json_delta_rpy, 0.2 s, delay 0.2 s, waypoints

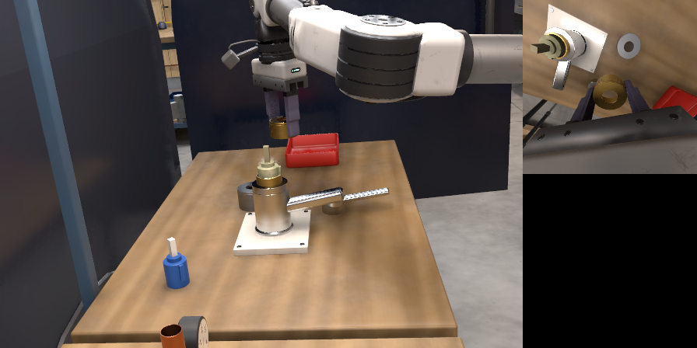R 741 -198 159, -1 0 -100, 62 -78 -1, 51. Base. Camera 598 829 431, 17 -93 -33, -98 -15 -10

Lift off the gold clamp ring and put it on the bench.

{"arm": {"position": {"x": -2.0, "y": -15.2, "z": -69.8}, "rotation": {"roll": -0.2, "pitch": 0.0, "yaw": -35.8}, "grip": 0.33}, "base": {"forward": 0.1, "left": 0.5, "turn_left": 0.0}}
